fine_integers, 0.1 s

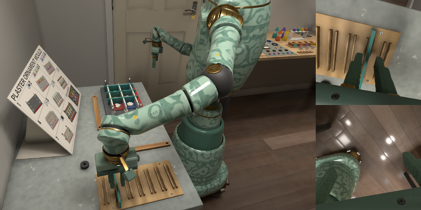R 356 -384 -9, 0 0 -100, 0 -100 0, 110. L 328 677 77, -1 -1 -100, 91 42 -1, 21. Base. Camera 201 1098 679, 6 -82 -58, -99 -13 8
35557,-38358,-928,-31410,-1,11,11000,32829,67745,7707,-16866,-26491,137,2081,0,0,0

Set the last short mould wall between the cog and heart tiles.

35543,-38392,-935,-31411,-2,5,11000,32904,67762,6439,-16927,-26403,34,2081,-5,-9,0
